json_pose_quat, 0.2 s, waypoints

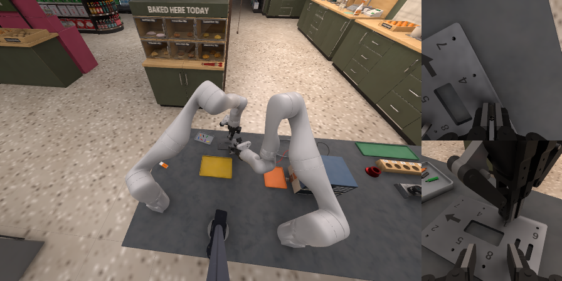R 506 -9 28, 67 51 -54, 60 -80 0, 34. L 581 15 36, 1 0 -100, 96 -27 1, 4. Camera -87 17 820, 61 14 -78, 22 -98 0
{"right": {"position": [0.506, -0.009, 0.028], "rotation": [0.154, -0.831, -0.279, -0.455], "gripper": 0.034}, "left": {"position": [0.581, 0.015, 0.036], "rotation": [0.001, 0.796, 0.606, 0.003], "gripper": 0.004}}

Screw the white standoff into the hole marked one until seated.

{"right": {"position": [0.502, -0.012, 0.015], "rotation": [0.150, -0.839, -0.281, -0.442]}, "left": {"rotation": [0.002, 0.833, 0.553, 0.003], "gripper": 0.000}}
